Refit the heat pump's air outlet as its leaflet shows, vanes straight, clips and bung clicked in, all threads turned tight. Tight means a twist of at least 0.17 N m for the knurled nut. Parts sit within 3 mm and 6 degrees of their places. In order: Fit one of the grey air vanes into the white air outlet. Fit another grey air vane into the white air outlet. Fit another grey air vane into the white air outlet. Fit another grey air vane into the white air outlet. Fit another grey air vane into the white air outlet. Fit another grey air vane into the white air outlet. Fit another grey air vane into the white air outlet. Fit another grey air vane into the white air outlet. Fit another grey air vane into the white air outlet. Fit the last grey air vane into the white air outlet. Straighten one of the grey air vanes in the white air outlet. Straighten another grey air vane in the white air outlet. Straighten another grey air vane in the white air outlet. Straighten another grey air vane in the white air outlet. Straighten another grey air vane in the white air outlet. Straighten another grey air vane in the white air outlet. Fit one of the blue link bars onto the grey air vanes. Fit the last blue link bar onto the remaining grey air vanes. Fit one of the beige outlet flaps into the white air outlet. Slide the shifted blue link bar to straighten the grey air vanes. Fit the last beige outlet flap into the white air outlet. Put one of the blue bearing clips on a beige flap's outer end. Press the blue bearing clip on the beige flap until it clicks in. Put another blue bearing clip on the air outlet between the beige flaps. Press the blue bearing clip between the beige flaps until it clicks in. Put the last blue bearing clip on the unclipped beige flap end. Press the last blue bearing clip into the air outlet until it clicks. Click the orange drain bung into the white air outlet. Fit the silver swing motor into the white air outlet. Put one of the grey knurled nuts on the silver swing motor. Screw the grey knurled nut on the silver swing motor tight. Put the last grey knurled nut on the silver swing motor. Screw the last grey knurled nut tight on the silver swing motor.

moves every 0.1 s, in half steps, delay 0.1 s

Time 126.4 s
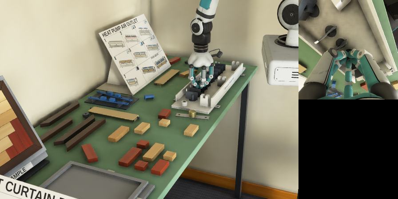C524 R551663652500600500457500410011t500486645i511495645m507511646r493512646l489495645e582507623

R503490501t500484502i517496502m510512501r490512501l484496502
R502482499t500484501i518495501m511514501r489514501l482495502
R501466497t500489500l487496501
R500456496500502500500
R493464483500508500500
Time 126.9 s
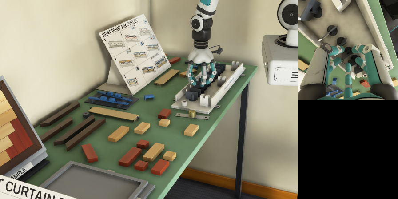C524 R551656651500600500456500410047t500468646i529490646m518525647r482525646l471490647e585503620

R488478470500514500500
R483490461500520500500
R484496459500520500500
R489500472500514500500
R495504487
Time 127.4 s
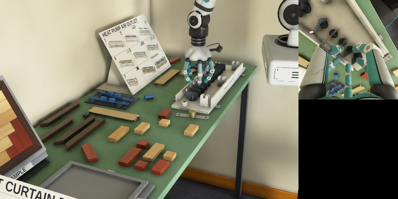C524 R547653643500600500444500417048t500468646i530490646m519526647r481526646l470490647e585501614

R500506496
R502506499
hold
R503500501
hold
hold
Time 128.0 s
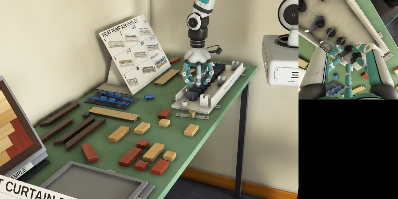C524 R547655642500600500443500418048t500468646i530490646m519526647r481526646l470490647e583501614

R503502501t500501500i499501500m499498500r501499500l502501500
R503508501500502500500t500505500i495502500m497495500r503496500l505502500
R502514499t500508500i492503500m495493500r505493500l508503500
R502520499t500510500i490503500m493491500r506492500l510503500
R500522500t500511500i489503500m493490500r507491500l511503500
R503522501t500511500i489503500m493490500r507490500l512504500
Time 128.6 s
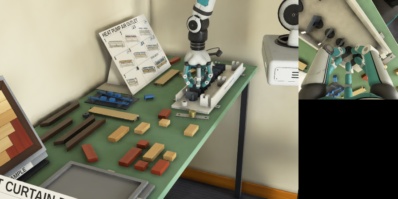C524 R547658642500600500442500418034t500475646i524493647m514520647r485521647l476492647e581503616

R503518501t500505500i495502500m496495499r503496500l506502499
R502514499t500505500i495502499m497496499r503495499l505502499
R502506499t500501499i497501498m497496498r502497498l503501498
Rt500504497i492503496m495492495r505493496l508502496
Rt500507495i488504493m492488492r507490493l512504493
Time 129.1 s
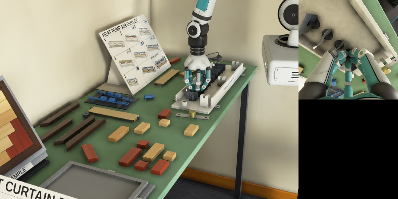C524 R547663642500600500442500418013t500486646i514495647m508512647r491513647l487496646e578506618

Rt500508496i487505492m491487491r508488492l513505492
Rt500501500i497502498m497495497r502496498l503502498
Rt500499501i500501499m499497498r501499499l500501499
hold
Ri499502499r501498499l501501499
R503500501500498500500
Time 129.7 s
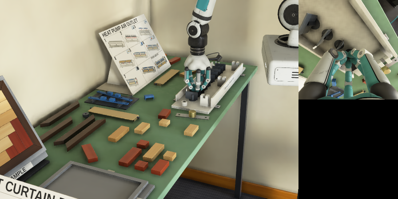C524 R547663642500600500442500418010t500487645i511495645m507511646r492512645l489496645e578506618

R503498501500490500500
R501498502500484500500
R500500500500480500500m498496498
R500500500500480500500
R503498501500486500500
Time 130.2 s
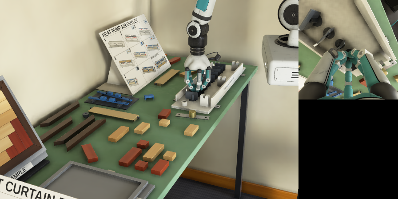C524 R547663642500600500453500412010t500487645i511495645m507511646r492512646l489496645e578506618

R503498501
hold
hold
Rt500498500i501501500m499498499r500499499l500501500
R503496501t500491501i508499501m504505500r495505500l492498501
R503486501t500484502i516496502m510512501r491512501l484495502
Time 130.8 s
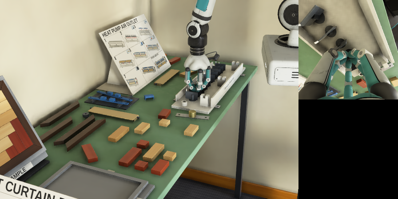C524 R547663642500600500456500410011t500487645i512495645m507511646r492512646l489496645e578506618

R502476499t500484501i518495501m511514500r490513501l482495501
R502462499500502500500t500489500i513496501
R502454503500508500500m505506500
R507464512500526500500
R512484521500546500500r499501500
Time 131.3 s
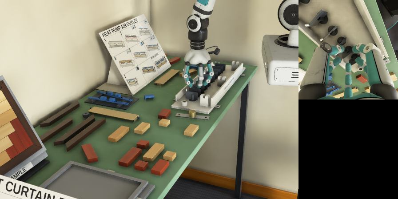C524 R547655643500600500454500411046t500468646i530490646m518525646r482525646l471491646e583502615

R516496532500568500500
R520498539500586500500
R522500543500594500500
R525500544500596500500
R525498544500596500500
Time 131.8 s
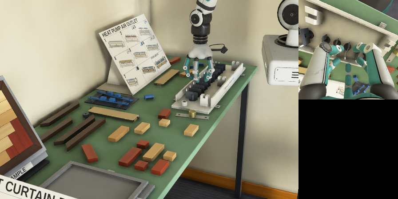C524 R551653651500600500409500458048t500468646i530490647m519526646r481526646l470490646e587501618

R523498545500596500500
R522500543502598499500
R522498543502598499500
R524498542500596500500
R525498544500596500500
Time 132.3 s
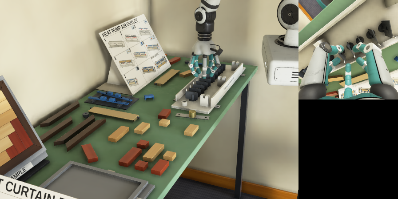C524 R557653663500600500411500546048t500468646i531490647m519526646r481526646l470490646e590503624

R523498545502598499500
R524498542502598499500
R524498542500596500500
R523500540500594500500
R519500538500582500500
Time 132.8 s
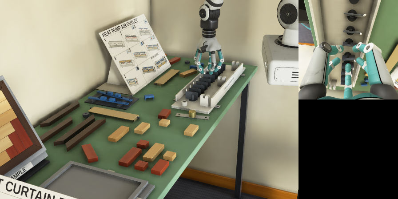C524 R563653675500600499481501598048t500468646i531490647m519526646r481526646l470490646e593505630

R516498528502566499500
R510498517502540499500
R506502506500518500500
R503506501500506500500
R502506499
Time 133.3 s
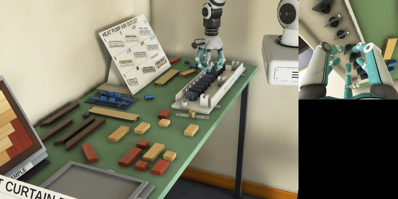C524 R566654682500600499532501595048t500468646i531490647m519526646r481526646l470490646e595507634

hold
R502500499501500502500
hold
hold
R499502498t500501500i498501500m499499500r501499500l501500500
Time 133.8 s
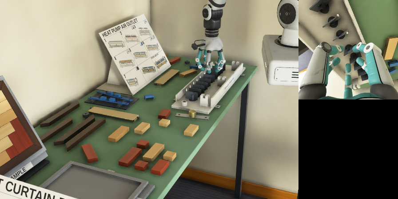C524 R566655682500600500533500595048t500468646i531490647m519526646r481526646l470490646e595507634

R498508497t500505500i495502500m497497500r503496500l504501500
R498514497502500499500t500508500i492503500m495494500r505493500l507502500
R499518498t500510500i490503500m494492500r506491500l510503500
R500522500t500511500i489503500m493491500r507491500l511504500
R502524499t500511500i488503500m493490500r507490500l511504500
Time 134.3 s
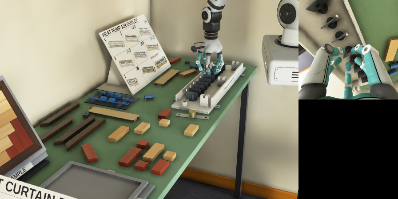C524 R566658682500600500533500595034t500475646i524493647m515521647r485520647l476492646e593509635

R502518499t500501500i497501499m499498499r502497499l502501499
R502512499t500505497i491503495m495493496r505493495l507502496
R502506499t500502500i497501500m499498500r502498500l502501500
Rt500503501m499498501r499502501
Rt500502502m502503502l501501502
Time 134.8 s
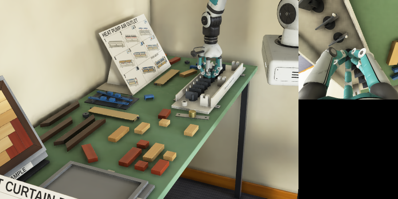C524 R565663682500600500533500595013t500485645i512495645m509512645r492512645l486495645e592512638

Rt500500499i498501499m499498499r501498499l501501499
Rt500504497i493503495m495493496r505492496l506502496
Rt500510494i486505491m491487492r510486492l513504492
Rt500510495i485505491m491487491r509486491l513505492
Rt500503499i495502498m497495498r503495498l503502499
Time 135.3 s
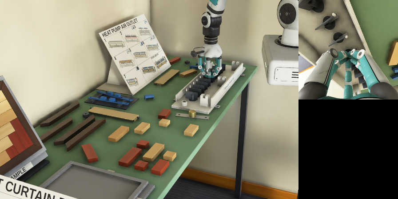C524 R566663682500600500533500595008t500488645i509496645m507510645r493510645l489495644e592512638

Rt500500501i498501499m499497499r501497499l500501500
R501498497500506500500t500501500i499502499m499497499
R501498497500518500500t500501499r502496498
R502498499500522500500
R502498499500514500500
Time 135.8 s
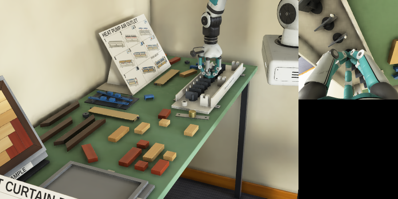C524 R565663682500600500540500592010t500487646i510496646m507511646r493511646l489495645e592512638

hold
hold
hold
R501496497t500497500i503501500m501500499r499500499l497500500
Rt500488501i513497501m507508500r493508500l488497501
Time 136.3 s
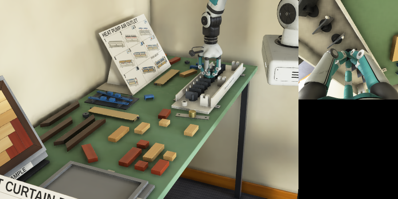C524 R565663682500600500544500590010t500487646i510496645m507511646r493511646l489495645e592512638

R502496499t500482501i520495501m511514501r489514501l482495502
R502490499t500485501i518495501m511514501r489514501l483496502
R502482499m507509501
R502466499t500497500m503504500
R504456503500498500500
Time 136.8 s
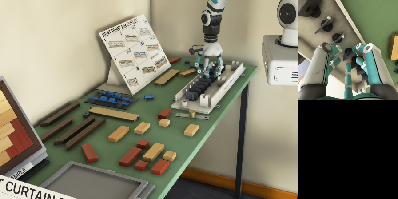C524 R565660682500600500544500590047t500469647i530491646m519525647r482525647l470491647e592511637

R509462516500492500500
R516478528500486500500
R522490538500482500500
R523498540500480500500
R516502528500486500500
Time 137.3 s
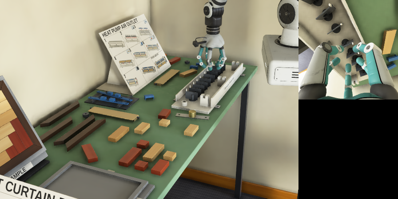C524 R569653690500600500531500595048t500468647i531490647m519526647r481526647l469490647e597508636

R508504509500494500500
R503504501
R502504499
hold
R499500498
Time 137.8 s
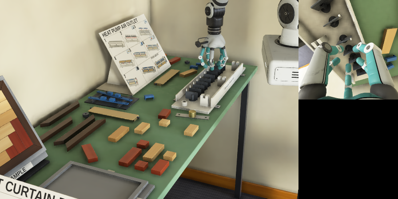C524 R570655691500600500529500596048t500468647i531490647m519526647r481526647l469490647e597509638

hold
hold
R502502499t500502500i498500500m499499500r501498500l502500500
R503506498t500505500i495501500m497496500r503495500l506501500
R503514496t500508500i492502500m495493500r505493500l509503500
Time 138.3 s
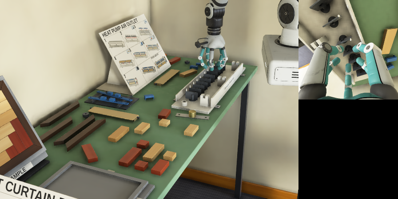C524 R570655691500600500529500596047t500469647i530490647m519526647r482526647l470490647e597510638

R501520497t500510500i490503500m494491500r506491500l510504500
R499524498500498500500t500511500i489504500m493490500r507491500l511504500
R502522499t500511500i489504500m493490500r507490500l511504500
R502518499t500505500i495502500m496495500r504495500l506502500
R502512499t500504499i494502499m496495499r503495499l505501499
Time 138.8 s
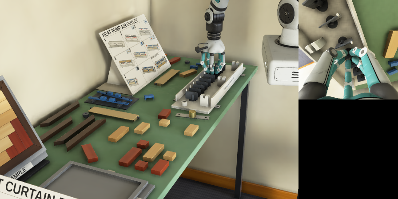C524 R570662691500600500528500596015t500485647i516495647m509513647r491513647l485495648e595514641

Rt500503498i496501497m497496497r503496497l505501497
R501500497t500506497i491503495m495493495r505492495l509503495
R501500497t500508496i488504493m492489492r508489492l513505492
Rt500506497i491504495m494492494r506491494l510504494
Rt500499500i499501500m499498499r501498499l502501499
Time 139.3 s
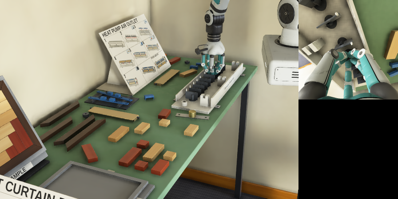C524 R570663691500600500528500596007t500490645i511495645m507510645r493510645l490496645e595514642

Rr501498499
Ri499501499
Rt500501500
R502498499500502500500
R502498499500510500500
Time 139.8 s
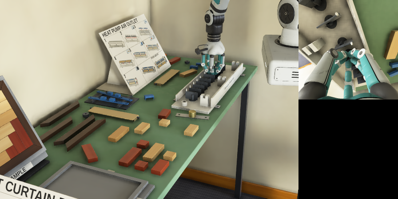C524 R570663691500600500529500596010t500488645i512495645m507511646r493511646l489495646e595514642

R501498497500518500500
R501498497500520500500
R501498497500520500500
hold
R501498497500504500500
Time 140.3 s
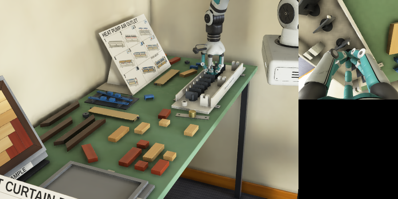C524 R570663691500600500543500590010t500488646i512495645m508511646r493511646l489496646e595514642

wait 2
Rt500499500i500501500m500499499r500499499l500501499
Rt500491501i508499501m504505500r495505500l492498500
R502496499t500483501i516496501m509512501r490512501l484496501
Rt500482501i517495501m510514501r489513501l482495501
R500490500m508511501
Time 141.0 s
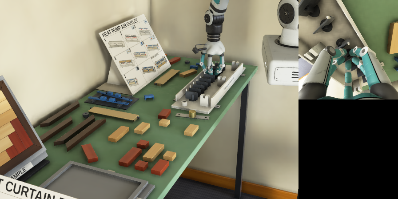C524 R570662691501600500543500590035t500474646i524492646m514520646r485520646l477492646e595514642

R501482497
R501468497t500495501
R503456501r499501500
R511462515500496500500t500499500
R517476530500492500500t500501500
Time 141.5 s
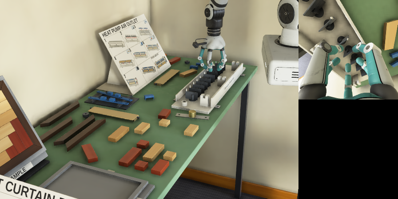C524 R571655692500600500542500591049t500467647i530490646m519526647r481525647l470490646e597510638

R522490538500490500500
R522496538500488500500
R515502526
R507504512
R501504502
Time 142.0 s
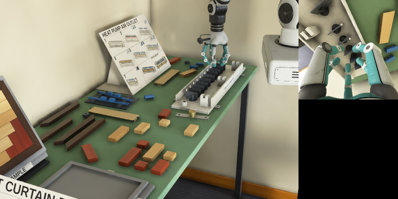C524 R575654701500600500536500593048t500468647i530490646m519526647r481526647l470490646e600512642

R501504497
R501504497
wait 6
R501498497
hold
hold
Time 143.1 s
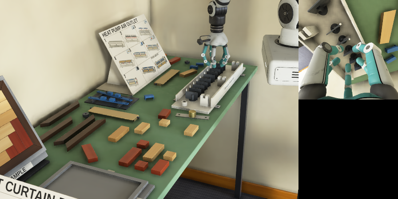C524 R575655700500600500536500593048t500468647i530490646m519526647r481526647l470490646e599512642

hold
R501500497501498502500t500504500i497501500m498497500r502497500l503501500
R503506498t500508500i494502500m496494500r504494500l506502500
R503514498t500510500i491503500m494491500r506492500l509503500
R501520497t500511500i489504500m493490500r507491500l511504500
R499522498t500511500i489504500m493490500r507491500l512504500
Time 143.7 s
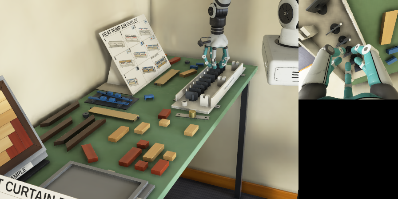C524 R575658700500600500535500594029t500478647i522492647m513518647r486518647l478493647e599514644

R500522500t500506500i490504500m496495500r504495500l510503500
R502518499t500506499i495502499m496495499r504495499l505502499
R501512497t500502499l503501499
Rt500505497i494502496m495493496r505494496l506502496
Rt500508496i490503494m493489493r507490493l511503494
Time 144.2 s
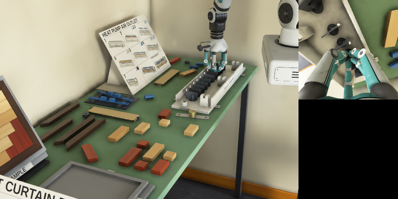C524 R575662700500600500535500594013t500487646i514496646m508512647r492512647l487496646e598517646

Rt500509495i487504492m491487491r509487491l513504492
Rt500505497i492503495m494491494r506491494l508503495
R503498496t500499501i500501500m499498499r501498499l500501500
hold
hold
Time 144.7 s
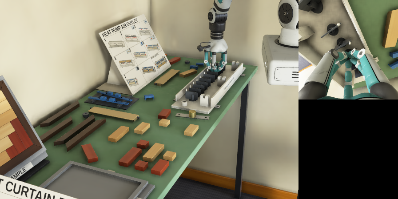C524 R575662700500600500535500594010t500488646i512495645m507511646r493512646l489496645e598517646

Rt500501499m498497498l501501499
Rt500501499
R501500497500506500500
R501500497500516500500
R501498497500516500500
hold
